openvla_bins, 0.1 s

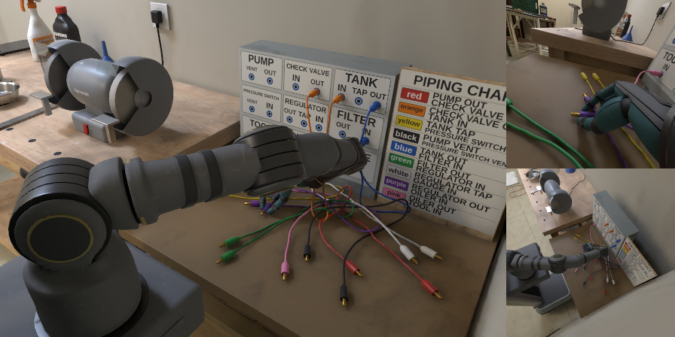R 33 88 906, -46 87 17, -63 -45 63, 2, tips 14 28 104, 18 49 105, 5 37 60. Base. Camera 550, -1 -86 -51

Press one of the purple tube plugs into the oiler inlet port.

128 128 128 128 128 128 1 128 128 128 128 128 128 128 128 128 128 128 128
